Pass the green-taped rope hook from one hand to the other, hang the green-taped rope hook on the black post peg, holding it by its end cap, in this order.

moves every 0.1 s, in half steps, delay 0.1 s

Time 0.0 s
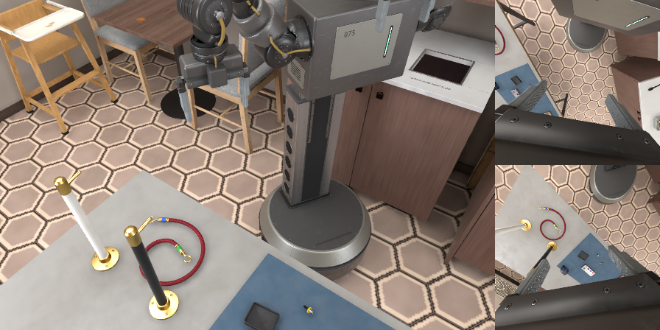C546 R482621408500600500593500536110e470555471 L586604461500600500593500536110e631543514

hold
R500502500 L500502500
R500510500e500512500 L500510500e500510500
R500522500e500524500 L500522500e498524501
R500532500e503534500 L500532500e498534501
R500540500e500540500 L500540500e502540499
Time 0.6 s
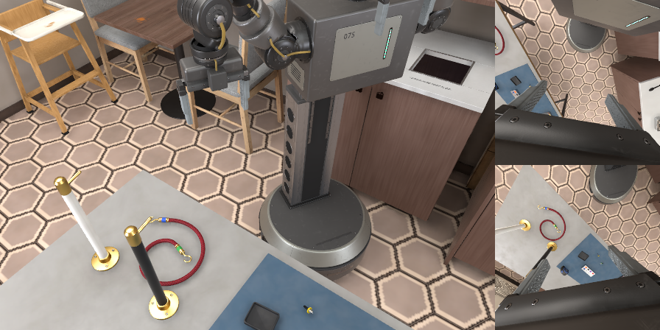C546 R482624408500600500593500536110e470558470 L586606461500600500593500536110e631546514

R500550500e494546500 L501550502e506544495
R500552500e493546498 L501552502e508544493
R501546502e497544500 L500546500e503542497
R501542502e497542500 L500544500e502542499
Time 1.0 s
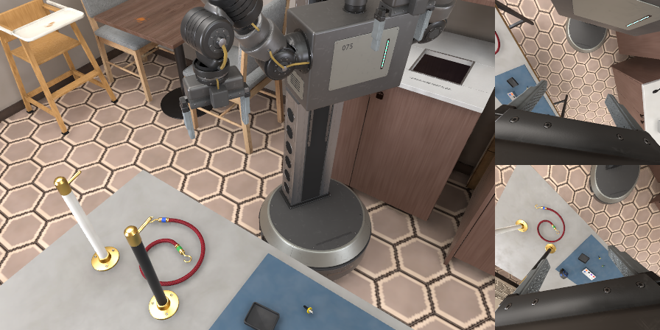C546 R482634407500600500593500536110e469567470 L586616461500600500593500536110e633555513

R501540502e500542500 L501540502e500542500
R501540502e502540499 L501540502e500542500
R500540500e500540500 L500542500e500542500
R500540500e502540499 L500540500e498540501
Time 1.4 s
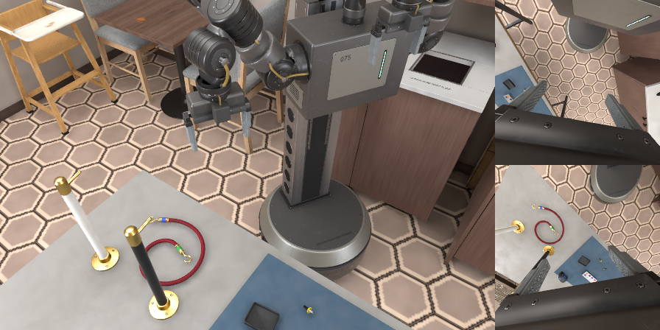C546 R482642408500600500593500536110e469576470 L586624461500600500593500536110e633564513

R500540500e500540500 L500540500e500540500
R501538502e500540500 L500538500e498540501
R501540502e500540500 L500540500e500542500
R502540499e500540500 L500540500e500540500
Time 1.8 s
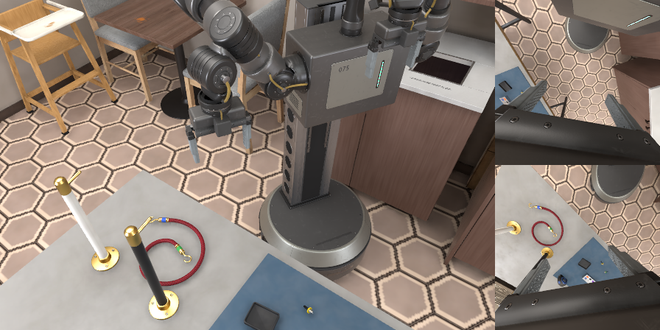C546 R482652408500600500593500536110e469585470 L586635461500600500593500536110e633573513

R500540500e500540500 L501540502e500540500
R500538500e503540500 L503538500e500540503
R500540500e500542500 L500540500e500542500
R501540502e500542500 L500540500e498542501
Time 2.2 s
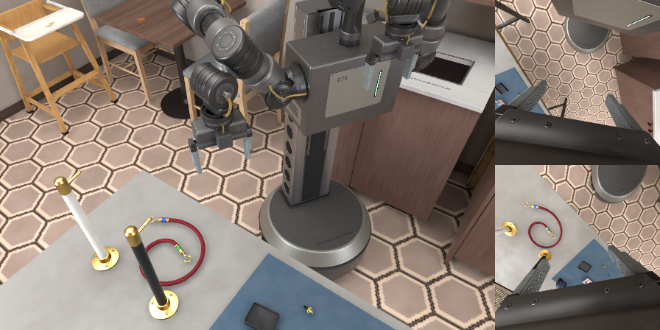C546 R482661407500600500593500536110e469594470 L586643460500600500593500536110e633582513

R500542500e500540500 L500542500e500542500
R500538500e503540500 L500540500e498540501
R500532500e507536502 L501532502e495540507
R501520502e510528502 L501520502e492532509
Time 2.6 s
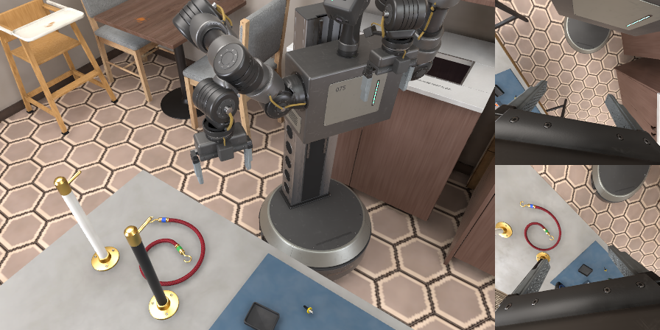C546 R482669407500600500593500536110e469603470 L586652460500600500593500536110e632591513

R501508502e506514500 L501510502
Re500502500 L500502500
R500502500
hold
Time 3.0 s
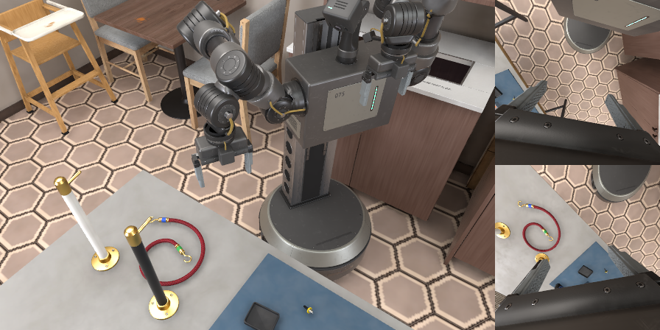C546 R482672408500600500593500536110e471606471 L587655461500600500593500536110e631595515

hold
R480530496502520499460e485512497
R460560490502540496460e461528491
R436580489503556495460e444542487
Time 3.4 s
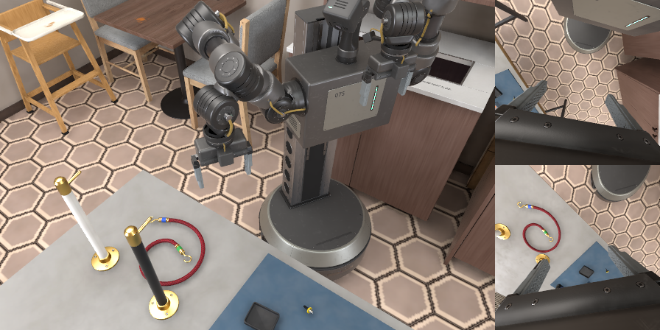C546 R480674407500600500595500530110e469607470 L587655461500600500593500536110e631595514

R418586491505564493460e444546487
R407582493506568495460e444552487
R404574496506568495472e453548488 L501500502
R399570500507568496500e458544488
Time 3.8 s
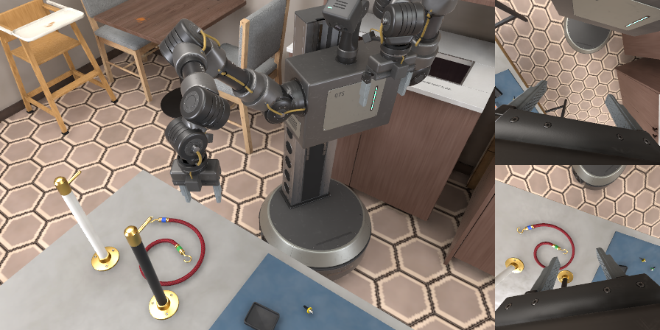C546 R466690405505600503600495492069e458617467 L586655460500600500593500536110e631595514

R398568501507568496500e460550484
R399570502510572497500e463552482
R407570506511576498500e472548477
R424564507513572500500
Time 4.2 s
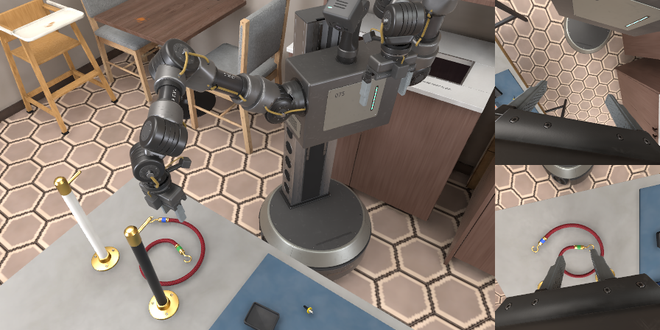C546 R442707405512599505578494438048e449627463 L586655461500600500593500536110e631595514

R447560506510564499500
R470556505507542499500
R485552505503520500500
R494530502501506502500
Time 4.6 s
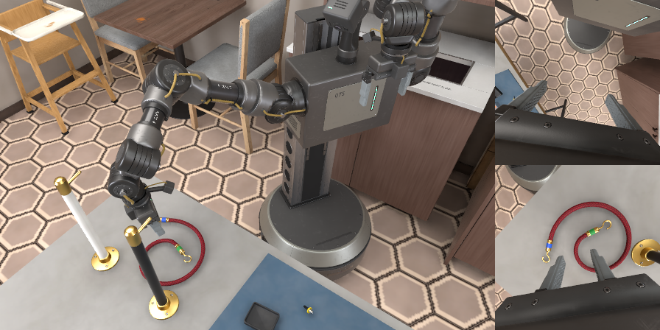C546 R431719406516599507544499410048e443639459 L586655460500600500593500536110e631595514

R498510501
hold
R503498500500500500500
R503502500
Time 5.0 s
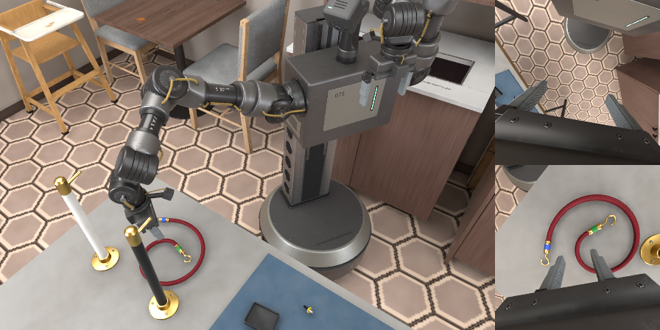C546 R429725407516598507540500408048e441641460 L587655460500600500593500536110e631595514

R504522502
R508544503
R510556502
R510554502
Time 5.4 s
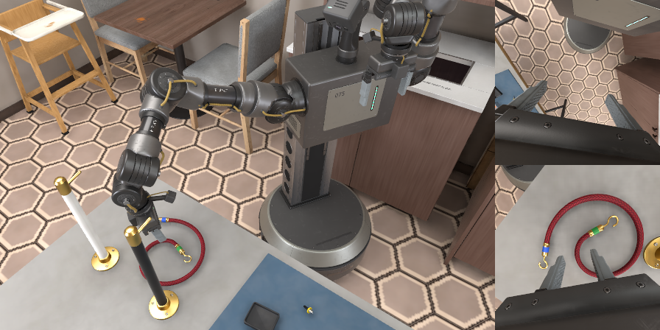C546 R430730407516598507540500408048e439644460 L587655461500600500593500536110e631595514

R508544503
R507532502
R504516502
hold
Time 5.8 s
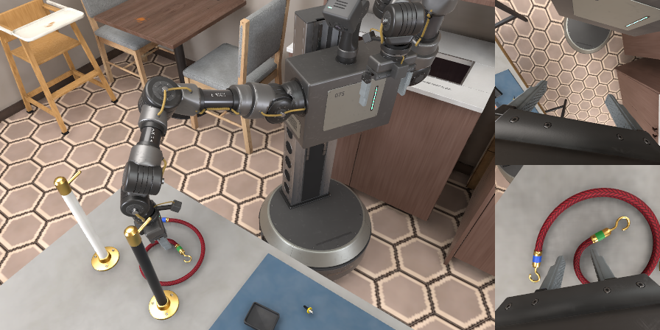C546 R432740407516598507540500408048e436651460 L586655460500600500593500536110e631595514

hold
R500498500500500500460
R500498500500500500460
R500500500500500500460
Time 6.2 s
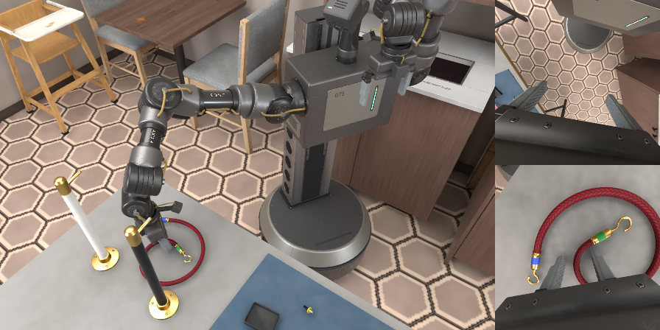C546 R432740407516598507540500408048e436651461 L586655461500600500593500536110e631595514

R500500500500500500468
hold
hold
hold
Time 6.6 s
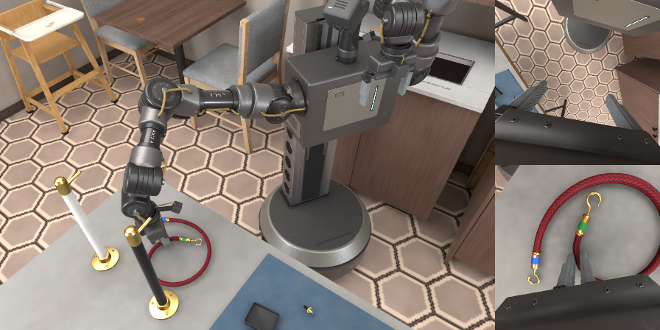C546 R432740407516598507540500408010e436651460 L586655461500600500593500536110e631595514

hold
R507464499e511470506
R514428498500496500500
R524418498498474501500
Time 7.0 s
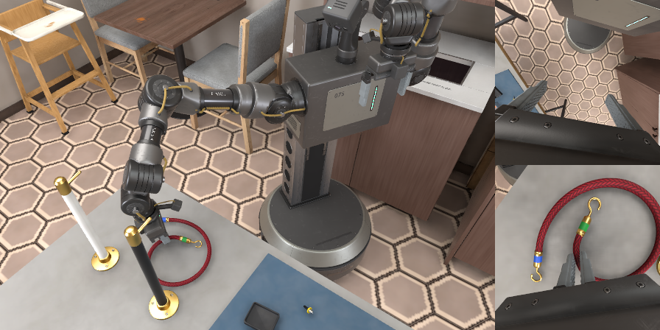C546 R433735407516598507540500408010e437649461 L586655460500600500593500536110e631595514

R534428497500448500500
R537444494500428500500
R540456492500418500500
R546462492502414499500
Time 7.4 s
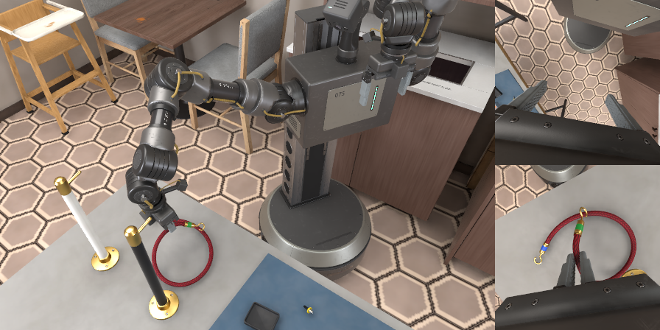C546 R440721406511599512574500433010e445636458 L586655460500600500593500536110e631595514

R550464491502412499500e564444476
R555470490500412500500
R559474489500414500500
R562480486500414500500e535478488
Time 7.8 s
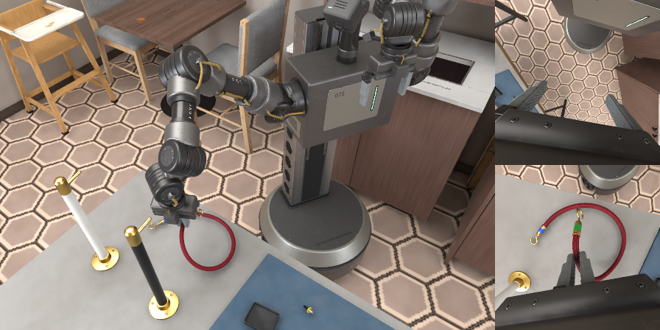C546 R451714404501598517600500492010e459624453 L587655461500600500593500536110e631595514

R565484484500412500500e519492489
R567488482500414500500e514496488
R568490481500414500500e517496486
R571494481500412500500e521494485
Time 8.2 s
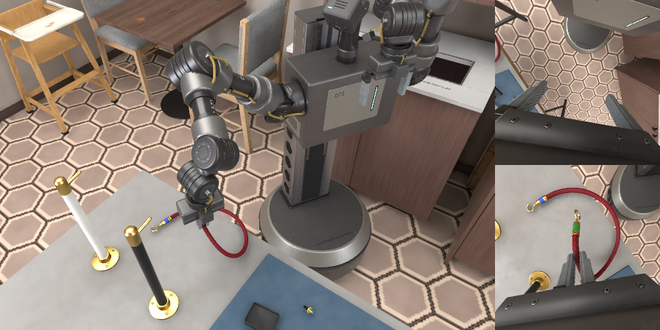C546 R465711400490598514584501554010e465621451 L586655460500600500593500536110e631595514

R574498481500412500500e518500484
R575502480500414500500e520498483
R574506479500414500500e517504480
R575508477500412500500e519502479
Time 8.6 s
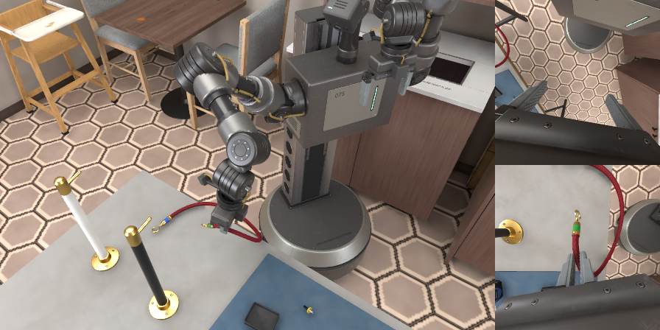C546 R479711397483598507541501591010e469620447 L587655461500600500593500536110e631595514

R575510477500414500500e512510477
R575512480499414498500e509516474
R574518481500412497500e506520474
R571520481500412500500e511520472
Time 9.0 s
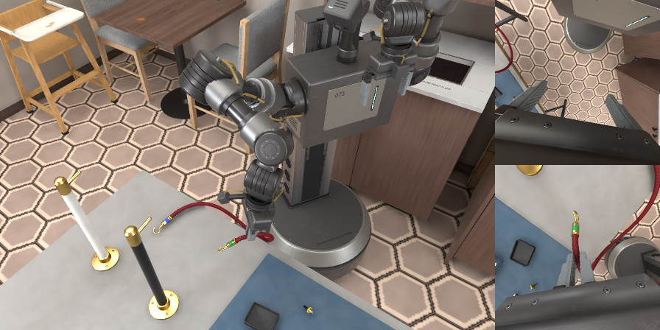C546 R497714392483598494469500595010e473622442 L587655460500600500593500536110e631595514

R571522481500414500500e509524471
R569524483500414500500e509520474
R566528485499412498500e502528472
R561530488499414498500e501530473
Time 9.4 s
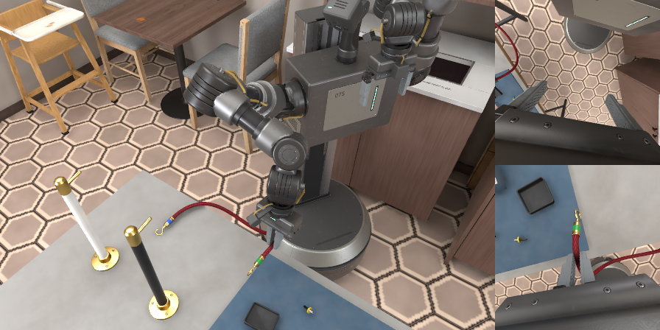C546 R513719388490598485417500556010e475626436 L586655460500600500593500536110e631595514

R556532489500414500500e505524478
R552536493500412500500
R549538495500416500500
R544546496500436500500
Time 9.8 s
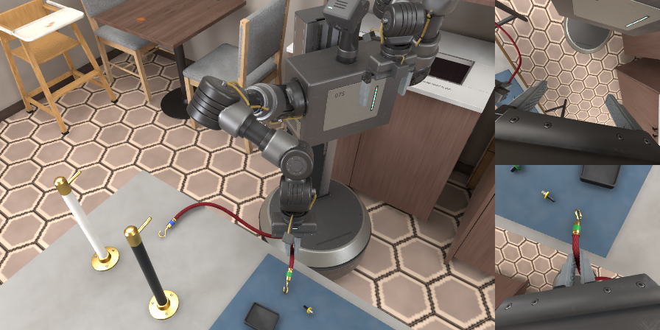C546 R525727386500598482400499494010e477632430 L586655460500600500593500536110e631595514

R538552499502458499500
R527550501500478497500
R518542503
R508524503
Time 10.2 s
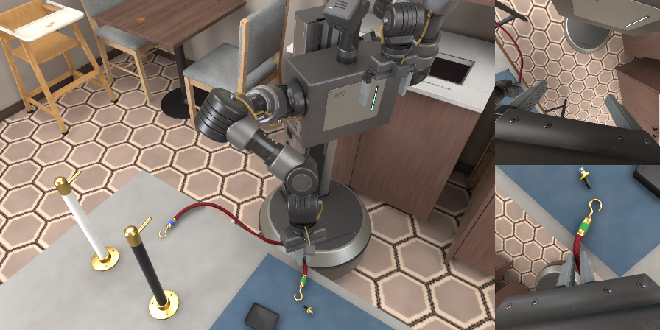C546 R532737385506598483406500467010e481637425 L587655460500600500593500536110e631595514

R501508502
hold
hold
hold
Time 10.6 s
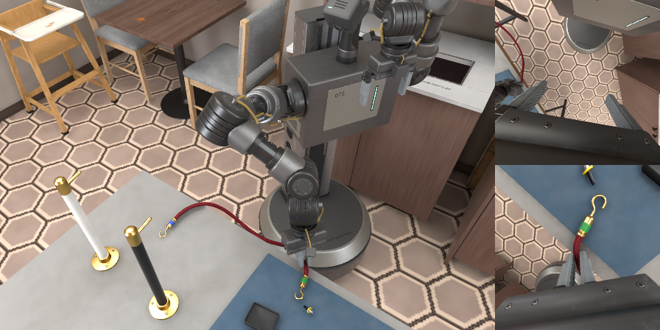C546 R533739386506598483406500467010e482638423 L586655461500600500593500536110e631595514

hold
hold
hold
hold
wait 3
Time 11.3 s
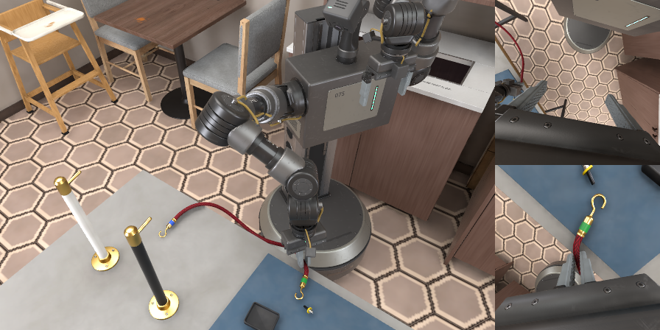C546 R533739386506598483406500467010e482638423 L586655461500600500593500536110e631595514

hold
hold
hold
hold
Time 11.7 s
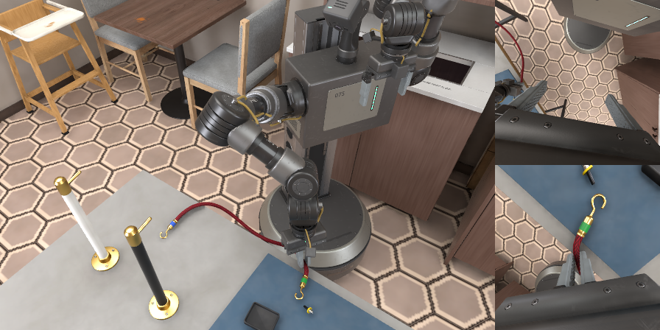C546 R533739386506598483406500467010e482638423 L586655461500600500593500536110e631595514

hold
hold
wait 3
R502478499498496501500 L498514489495488507460
R502454499497494500500 L495528473490474513460
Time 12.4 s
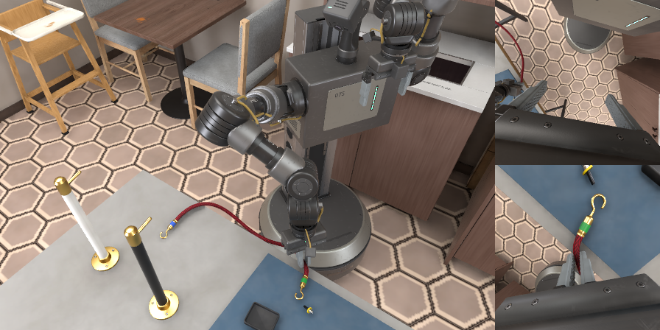C546 R532739386506598483406500467010e482638423 L586655460500600500593500537110e631595514

R503440497493492498500 L494540463486464520460
R502438496493492498500 L492544460485458526500
R500432494493490498500 L488546455486454530460
R499428493492486497500 L485546452488454532460
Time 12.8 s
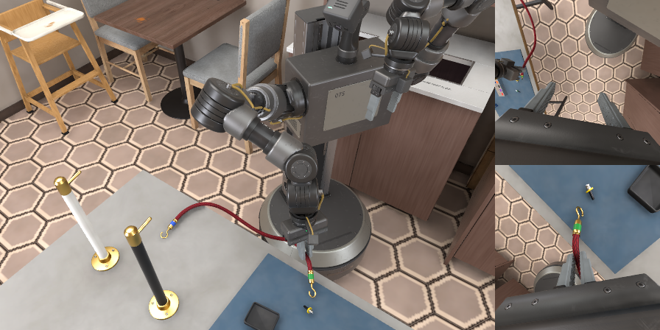C546 R533728385508598480408500462010e479632428 L585663453488599490581516557081e646600502

R497428490490484495500e471482533 L484546453491456532470
R494428490490484495500e469486532 L482548455492456533500
R494430490492482494500 L482548455492456536500
R495434488489480494500 L484546453496458538500
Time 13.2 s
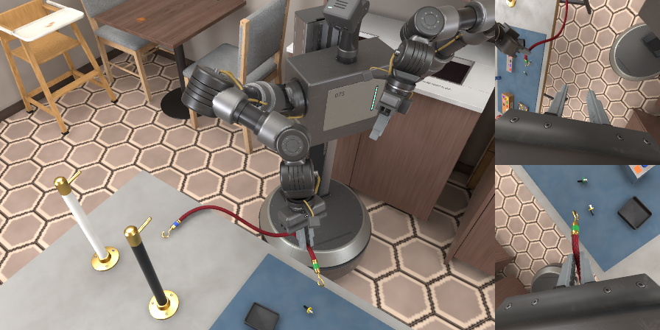C546 R532712383514596475412500452010e474627436 L581673443471593475551537578036e659610489

R493438485489480494500 L482546455497460539500
R488444484489478494500 L479546454498460541500
R483446477489476491500 L478546453500462543500
R479446473488474489500 L478546453502464543500
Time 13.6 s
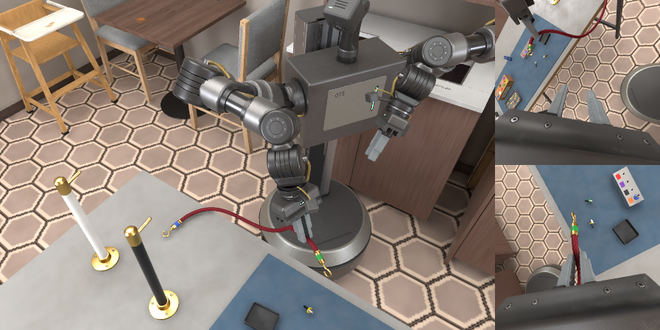C546 R530698380524592470422500437010e467626442 L577684432454579460507548587036e668623479

R475450468489472491500 L477546454504466544500
R472452464491470489500 L475546456506468547500
R472456461490470488500 L474544454506470547500e519588457
R469460458490470488500 L474546454508472549500e516596460
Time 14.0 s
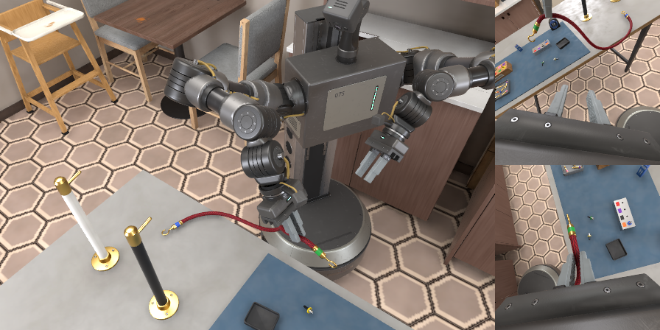C546 R524687372538587470438501422010e461628446 L572694422441563450470540586036e673640469

R466466458492470488500 L472544455509474550500
R466470458492470488500 L473544457510476549500
R470474459492472488500 L476540460509480545500
R470478462495474488500 L478534466507484539500
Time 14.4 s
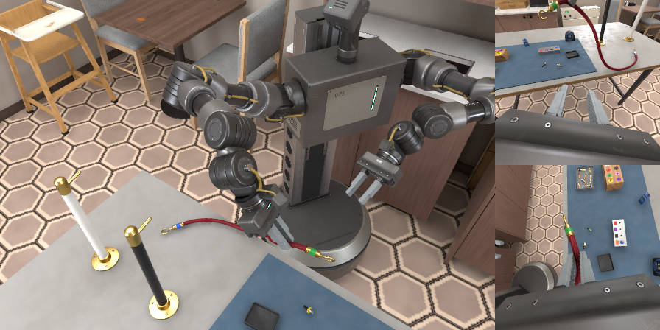C546 R518680364551582475455501411010e460630445 L566702413433546442445521581036e676662461

R471482467495476488500 L482528473506490532500
R475486471495480491500 L486522478507492526500
R486492483498488494500 L492512488503496516500
R496496495499496498500
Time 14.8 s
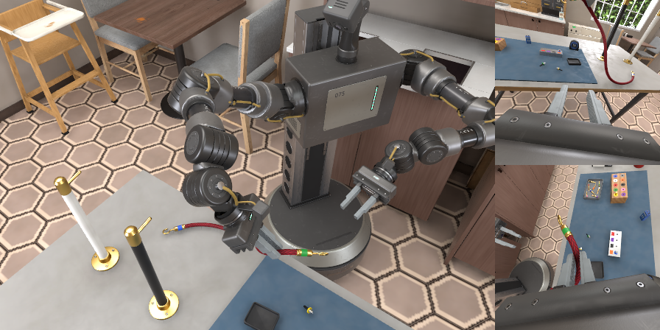C546 R511676356562577482473500404010e465631439 L562709406428532438434500576036e676682458

L500498503
hold
hold
hold
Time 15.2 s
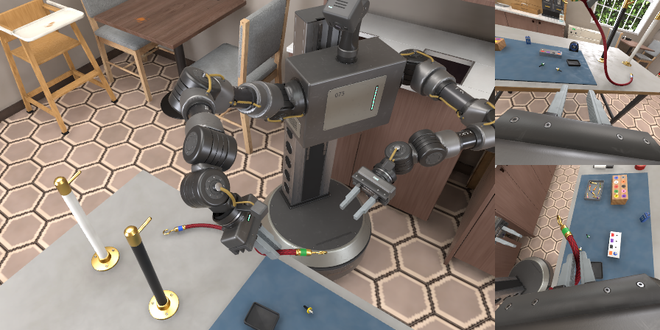C546 R511676356562577483473500404010e465631439 L562709406428531438434500576036e676685458

R502500499
R502500499
hold
hold
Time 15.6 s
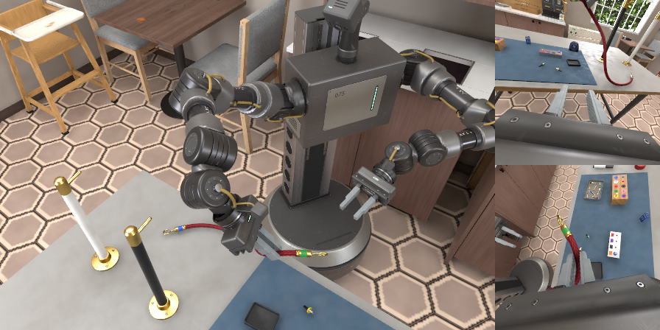C546 R511676356562577483473500404010e466631439 L562709406428531438435500576036e676685458

R496502501505516503500
R489504502509532508500
R486504502512540511500
R486504502513542512500
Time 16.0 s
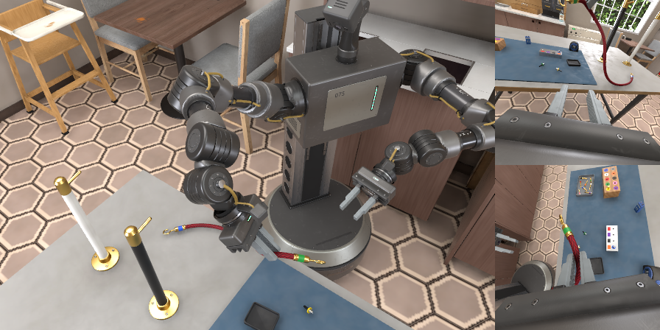C546 R510677356556580477459503409010e465630440 L562709406428531438435500576036e676685458

R486506502516546513500e510488502
R486508502518550511500
R486510502521552509500
R484510503519556507500
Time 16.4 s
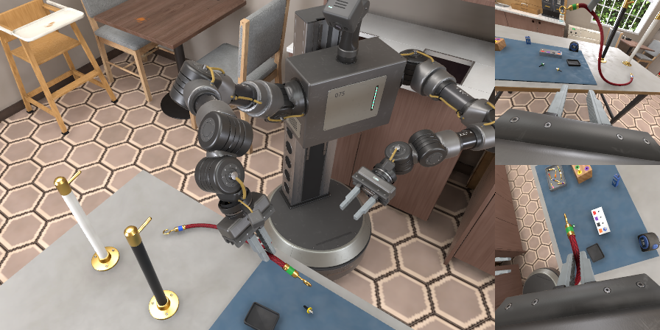C546 R506679356540587471429509430010e466628441 L562709406428531438435500576036e676685458

R485514505520558504500
R487516506521562503500
R488518505521564500500
R488518505520566499500
